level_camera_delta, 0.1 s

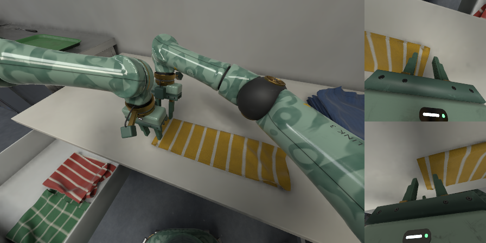R -67 343 324, -8 94 -32, 94 -4 -33, 38. L -99 343 232, 4 100 0, -94 3 34, 38. Base. Head 0 50. Camera 1195, 0 77 64, 100 0 0

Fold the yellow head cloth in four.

R502515502503500500500 L501516500500500500500 B500500500 E499500
